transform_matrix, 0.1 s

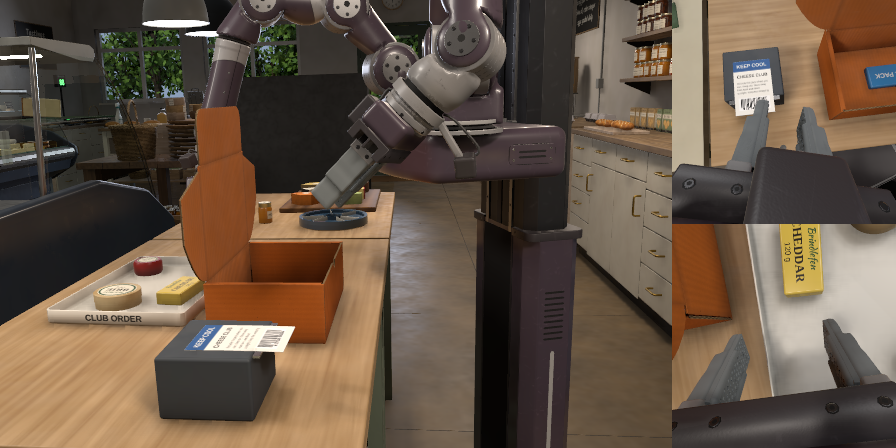R 449 -102 88, 7 43 -90, 95 -32 -8, 72. L 294 377 238, 64 -30 -71, -53 -84 -12, 30. Base. Camera 421 1082 351, -18 -96 -21, -98 19 -3
right matrix: 0.317 0.946 0.071 0.449 0.844 -0.316 0.434 -0.102 0.432 -0.077 -0.898 0.088; gripper: 0.072
left matrix: 0.560 -0.527 0.640 0.294 -0.454 -0.841 -0.295 0.377 0.693 -0.125 -0.710 0.238; gripper: 0.030
base: 0.000 0.000 0.000

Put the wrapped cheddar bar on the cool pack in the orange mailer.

right matrix: 0.335 0.933 0.128 0.480 0.833 -0.357 0.423 -0.061 0.441 -0.035 -0.897 0.091
left matrix: 0.558 -0.527 0.640 0.294 -0.453 -0.841 -0.297 0.377 0.695 -0.124 -0.708 0.238
